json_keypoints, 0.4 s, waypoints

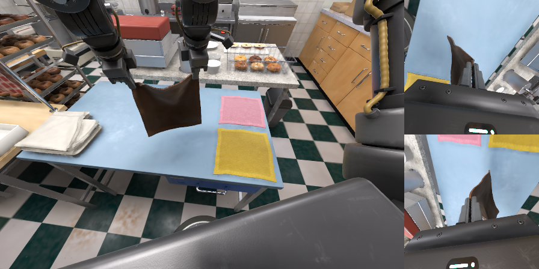R 578 -109 1179, 37 -1 -93, -93 3 -37, 3. L 579 108 1175, 37 -1 -93, 93 -3 37, 4. Base. Head -14 52. Camera 123 -18 1422, 60 -15 -78, -25 -97 0
{"right": {"points": [533.7, -107.7, 1290.7, 588.9, -109.1, 1183.6, 567.9, -108.4, 1175.1]}, "left": {"points": [534.4, 108.5, 1286.6, 590.4, 107.3, 1179.8, 568.1, 107.9, 1170.8]}, "base": [0.0, 0.0, 0.000], "head": [-0.250, 0.902]}

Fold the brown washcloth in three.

{"right": {"points": [532.7, -109.6, 1291.3, 586.7, -110.9, 1183.7, 568.1, -110.4, 1176.2]}, "left": {"points": [534.3, 106.2, 1286.9, 588.4, 105.2, 1179.3, 569.8, 105.7, 1171.9]}, "base": [0.0, 0.0, 0.046]}
